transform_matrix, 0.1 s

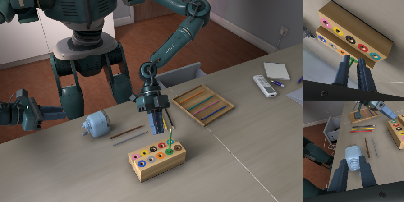R 427 -191 172, -15 90 -42, 99 16 -1, 22. L 567 99 99, 73 -13 -67, -16 92 -36, 16. Base. Camera 1124 -171 762, -70 31 -65, 40 92 0
right matrix: -0.054 0.988 -0.147 0.427 0.417 0.156 0.895 -0.191 0.907 -0.013 -0.421 0.172; gripper: 0.022
left matrix: -0.666 -0.163 0.728 0.567 -0.372 0.918 -0.134 0.099 -0.647 -0.361 -0.672 0.099; gripper: 0.016
base: 0.000 0.000 0.000

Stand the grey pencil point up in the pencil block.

right matrix: -0.053 0.988 -0.147 0.427 0.417 0.156 0.895 -0.191 0.907 -0.014 -0.421 0.172
left matrix: -0.690 -0.262 0.675 0.555 -0.488 0.857 -0.166 0.095 -0.535 -0.444 -0.719 0.100
